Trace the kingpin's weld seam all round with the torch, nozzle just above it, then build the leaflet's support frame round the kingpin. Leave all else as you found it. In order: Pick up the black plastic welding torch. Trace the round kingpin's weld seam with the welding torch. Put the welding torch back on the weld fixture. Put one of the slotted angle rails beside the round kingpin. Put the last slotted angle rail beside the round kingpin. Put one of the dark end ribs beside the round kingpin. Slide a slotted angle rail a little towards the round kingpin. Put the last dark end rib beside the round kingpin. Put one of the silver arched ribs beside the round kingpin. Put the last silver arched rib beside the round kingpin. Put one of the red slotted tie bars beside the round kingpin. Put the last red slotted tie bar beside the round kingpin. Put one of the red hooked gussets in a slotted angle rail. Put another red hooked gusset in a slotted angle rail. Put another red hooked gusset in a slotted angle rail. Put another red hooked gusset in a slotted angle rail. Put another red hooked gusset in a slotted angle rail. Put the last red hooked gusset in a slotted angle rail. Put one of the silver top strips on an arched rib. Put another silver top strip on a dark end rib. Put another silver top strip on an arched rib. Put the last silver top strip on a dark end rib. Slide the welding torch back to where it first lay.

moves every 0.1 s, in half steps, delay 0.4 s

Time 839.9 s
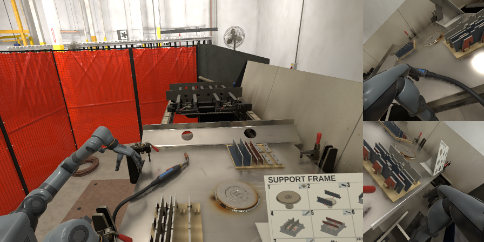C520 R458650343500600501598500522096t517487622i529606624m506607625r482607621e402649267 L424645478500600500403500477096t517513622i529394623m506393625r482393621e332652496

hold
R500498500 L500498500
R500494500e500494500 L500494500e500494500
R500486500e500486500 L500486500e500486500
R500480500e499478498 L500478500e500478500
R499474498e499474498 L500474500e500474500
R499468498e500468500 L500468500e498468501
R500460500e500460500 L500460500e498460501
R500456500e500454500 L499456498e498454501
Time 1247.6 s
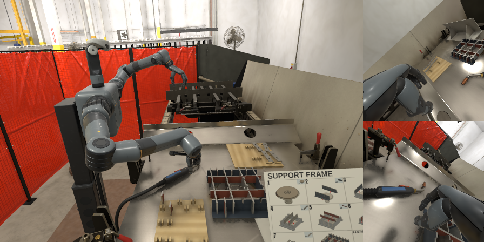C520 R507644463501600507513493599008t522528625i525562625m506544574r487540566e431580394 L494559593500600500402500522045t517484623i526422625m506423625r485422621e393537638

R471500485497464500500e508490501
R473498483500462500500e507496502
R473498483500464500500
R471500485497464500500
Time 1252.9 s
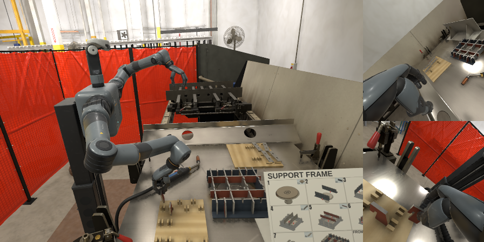C520 R470657443501600501400501503000t522541621i525559624m506544574r487540566e431582394 L494559593500600500402500522045t517484623i526422625m506423625r485422621e393537638

R516446494501514502500
R523472493503526503500e504478499
R529490491503534503500e507490502
R532496489501536502500e504498502
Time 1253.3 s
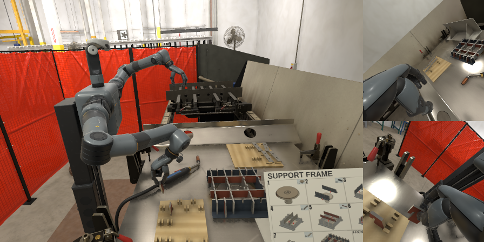C520 R470643442502600500400502503000t522541621i525559624m506544574r487540566e430574392 L494559593500600500402500522045t517484623i526422625m506423625r485422621e393537638

R535500489501536502500
R535500489501538502500
R533502490503538503500
R535502489501538502500
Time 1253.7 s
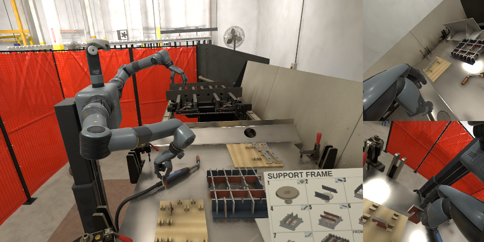C520 R475637441501600501403500523000t522541621i525559624m506544574r487540566e431568392 L494559593500600500402500522045t517484623i526422625m506423625r485422621e393537638

R535500489503536500500
R536500490503536500500
R535500489501538502500
R535500489501538502500
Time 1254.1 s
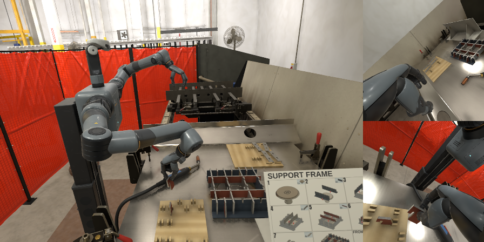C520 R483637439499600502413498549000t522541621i525559624m506544574r487540566e431570392 L494559593500600500402500522045t517484623i526422625m506423625r485422621e393537638

R535500489501538502500
R535502492501536502500
R535500492503536500500
R535500489503538500500
